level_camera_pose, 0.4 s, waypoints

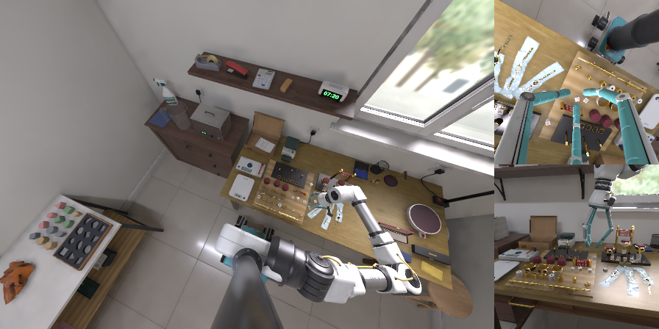R 408 1081 218, -15 99 2, -88 -15 44, 30, tips 0 -21 200, 18 11 199, -19 11 200. Base. Camera 1257, -1 90 43, 100 1 0
R602770304485599502412485544030t500500500i500500500m500500500 B500500500

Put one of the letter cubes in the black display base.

R596772320497600500405497530030i501500500
